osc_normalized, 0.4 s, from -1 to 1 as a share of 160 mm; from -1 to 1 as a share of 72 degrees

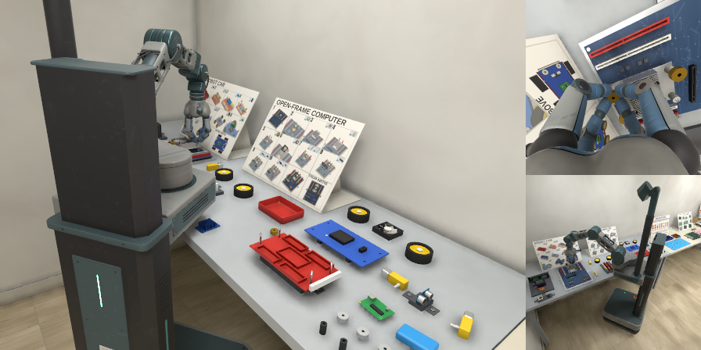R 613 193 71, 0 0 -100, 21 98 0, 15, tips 0 -16 157, 16 0 157, 0 18 157, -18 0 156. Base. Camera -762 -521 558, 88 27 -39, 32 -95 5

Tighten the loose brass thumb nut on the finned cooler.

[-0.002, 0.002, -0.001, -0.002, 0.002, -0.689, 1.00, 0.000, 0.000, 0.000, 0.000, 0.000, 0.000, 0.000, 0.000, 0.000, 0.000, 0.000, 0.000, 0.000, 0.000, 0.000]
